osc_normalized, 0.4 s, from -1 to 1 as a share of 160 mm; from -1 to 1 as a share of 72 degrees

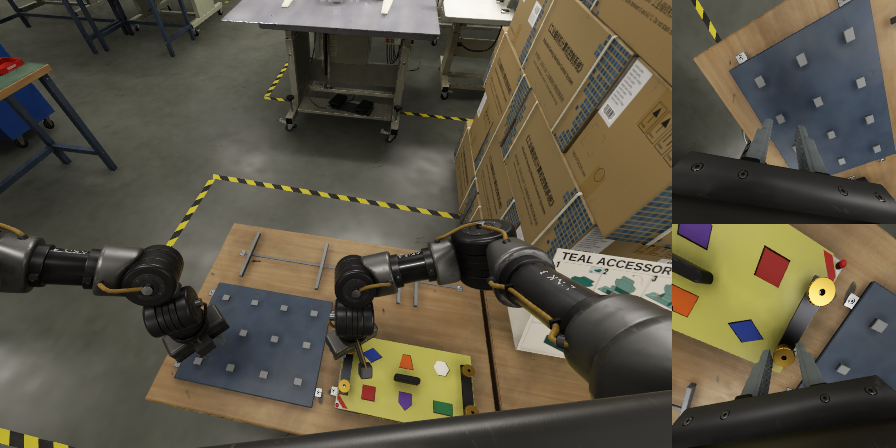R 337 -64 47, 0 0 -100, -40 92 0, 33. L 355 255 110, 0 0 -100, 57 -82 0, 32. Base. Head -6 52. Camera 126 -8 817, 62 -6 -78, -10 -100 0

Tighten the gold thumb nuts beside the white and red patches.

[0.001, -0.001, 0.027, -0.002, 0.000, 0.006, 0.27, 0.000, 0.000, 0.000, 0.000, 0.000, 0.000, 0.42, 0.000, 0.000, 0.000, 0.000, 0.000]
